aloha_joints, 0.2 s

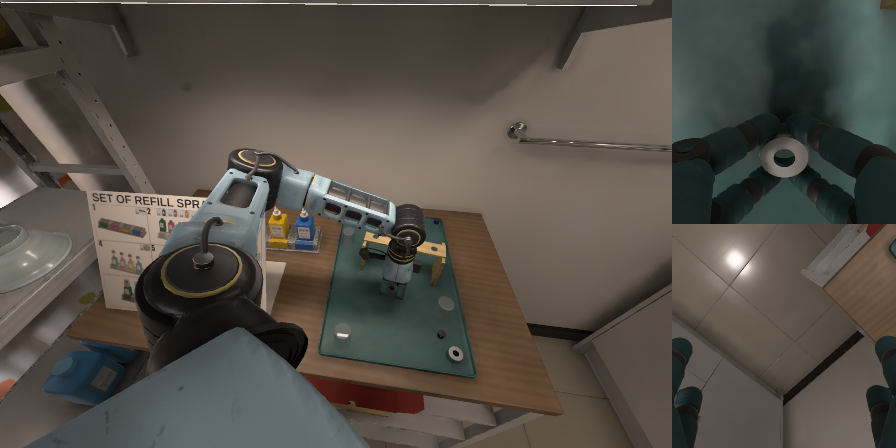R joints 124 31 -109 72 -63 98 128, 537 -189 354, 0 0 -100, 0 100 0, 112, tips 19 -66 131, 19 66 131, -19 66 131, -19 -66 131. L joints 74 66 -95 109 -103 74 84, 429 286 37, 0 0 -100, 79 62 0, 3, tips 19 9 130, 19 -10 130, -19 -9 130, -19 11 130. Torso joints 722. Base. Head 55 43. Camera 102 69 607, 42 60 -68, 82 -58 0
[1.290, 1.146, -1.657, 1.905, -1.800, 1.284, 1.463, 0.03, 0.019, 0.009, 0.130, 0.019, -0.010, 0.130, -0.019, -0.009, 0.130, -0.019, 0.011, 0.130, 2.160, 0.539, -1.909, 1.255, -1.094, 1.713, 2.235, 1.00, 0.019, -0.066, 0.131, 0.019, 0.066, 0.131, -0.019, 0.066, 0.131, -0.019, -0.066, 0.131, 0.722, 0.000, 0.000, 0.000, 0.957, 0.751]

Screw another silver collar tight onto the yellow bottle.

[1.371, 1.196, -1.590, 1.973, -1.719, 1.406, 1.465, 0.00, 0.019, 0.004, 0.128, 0.019, -0.001, 0.126, -0.019, -0.001, 0.126, -0.019, 0.002, 0.127, 2.160, 0.540, -1.909, 1.256, -1.094, 1.712, 2.235, 1.00, 0.019, -0.066, 0.131, 0.019, 0.066, 0.131, -0.019, 0.066, 0.131, -0.019, -0.066, 0.131, 0.722, 0.000, 0.000, 0.000, 0.958, 0.751]
